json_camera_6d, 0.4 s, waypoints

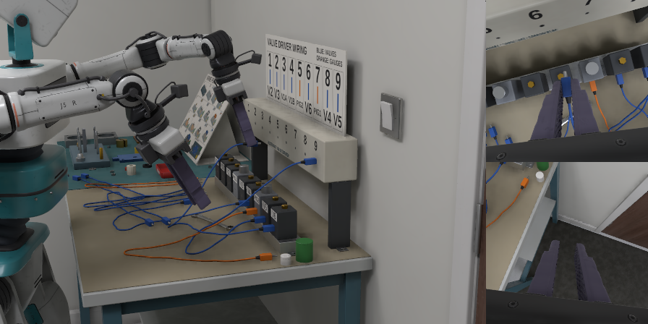R -84 71 1388, 46 77 44, 47 21 -86, 23. L 19 -57 1869, 33 90 28, 17 24 -96, 13. Base. Camera 626, -2 -97 -24
{"right": {"position": [-0.084, 0.071, 1.388], "rotation": [0.755, -0.599, 0.266, 0.467, 0.207, -0.860], "gripper": 0.023}, "left": {"position": [0.019, -0.057, 1.869], "rotation": [0.931, -0.358, 0.072, 0.166, 0.238, -0.957], "gripper": 0.013}, "base": [0.000, 0.000, 0.000]}

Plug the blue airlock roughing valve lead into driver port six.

{"right": {"position": [-0.084, 0.071, 1.388], "rotation": [0.755, -0.599, 0.267, 0.467, 0.207, -0.860], "gripper": 0.023}, "left": {"position": [0.076, -0.058, 1.901], "rotation": [0.904, -0.391, 0.171, 0.276, 0.232, -0.933], "gripper": 0.000}, "base": [0.000, 0.000, 0.000]}
